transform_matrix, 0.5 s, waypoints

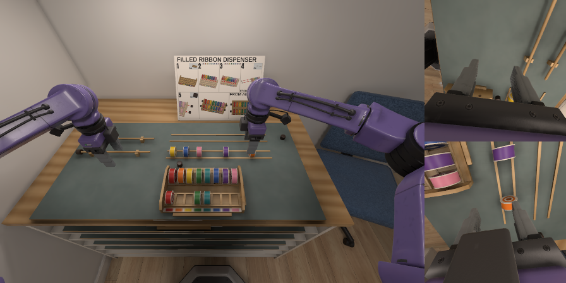R 536 -135 122, -1 1 -100, 100 0 -1, 57. L 467 323 145, 0 0 -100, 100 0 0, 57. Base. Camera 129 0 593, 66 0 -75, 0 -100 0
right matrix: -0.004 1.000 -0.010 0.536 1.000 0.004 0.006 -0.135 0.007 -0.009 -1.000 0.122; gripper: 0.057
left matrix: -0.002 1.000 0.002 0.467 1.000 0.002 -0.005 0.323 -0.005 0.002 -1.000 0.145; gripper: 0.057
base: 0.000 0.000 0.000

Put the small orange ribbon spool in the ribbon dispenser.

right matrix: -0.003 1.000 0.000 0.566 1.000 0.003 0.001 -0.162 0.001 0.000 -1.000 0.085
left matrix: -0.002 1.000 0.001 0.467 1.000 0.002 -0.005 0.323 -0.005 0.001 -1.000 0.145
